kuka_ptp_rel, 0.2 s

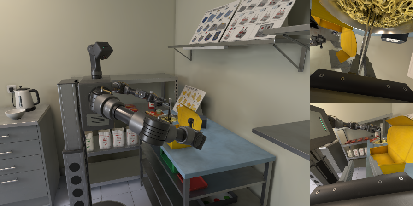R joints 76 61 -100 94 -13 66 -125, 477 -239 1023, -20 97 -11, 98 20 1, 44. L joints 59 66 -75 104 -7 16 70, 597 264 1023, 55 -80 -22, 82 57 0, 14. Torso joints 745. Base. Camera 99 -1309 1479, 23 94 -25, 97 -24 -1

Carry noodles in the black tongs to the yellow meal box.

L: PTP_REL {A1 -0.04, A2 -0.07, A3 0.01, A4 -0.12, A5 0.04, A6 0.06, A7 -0.04}
L: GRIP(7.0)
